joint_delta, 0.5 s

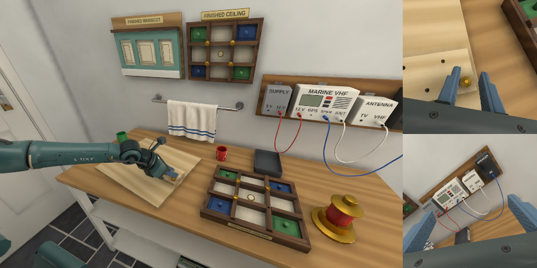R joints -17 53 76 138 -101 68 36, 345 -437 408, 100 4 -7, 1 -92 -40, 110. L joints 101 76 -120 115 -104 33 11, 483 296 65, 52 -33 -79, -53 -85 0, 29. Torso joints 296. Base. Head 21 30. Camera 114 32 499, 81 31 -50, 35 -94 0

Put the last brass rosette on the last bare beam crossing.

R500498499501500499499500 L484481466483461453528500 T501 B500500500
